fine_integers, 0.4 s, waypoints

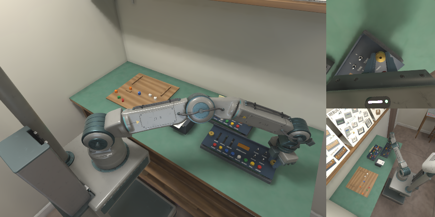R 460 -588 59, 0 1 -100, -72 -69 -1, 23. Base. Camera -138 -483 820, 56 46 -69, 59 -81 -6
45982,-58840,5939,-28799,12362,23,2305,0,0,0

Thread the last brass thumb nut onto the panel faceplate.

45984,-58853,5923,-28830,12281,25,3805,8,-3,-5
